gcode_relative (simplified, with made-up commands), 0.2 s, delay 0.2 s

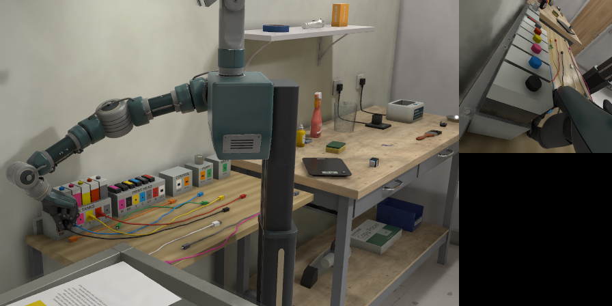R 547 -64 53, -2 -6 -100, -88 -48 5, 3, tips 14 38 125, 27 56 127, 9 57 127, -10 43 56, -22 42 51. Base. Camera 218 1478 746, -11 -95 -29, -99 10 2

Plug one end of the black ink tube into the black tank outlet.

G91 G1 X0.0 Y0.0 Z0.0 A0.0 B0.0 C0.0 S14.0
M100 (thumb) -1.4 -21.1 6.4
M100 (index) 1.7 16.3 3.9
M100 (middle) 0.2 14.2 3.8
M100 (ring) 0.1 -1.6 6.1
M100 (little) 0.3 -1.4 6.5
M100 (base) -0.3 0.0 0.0
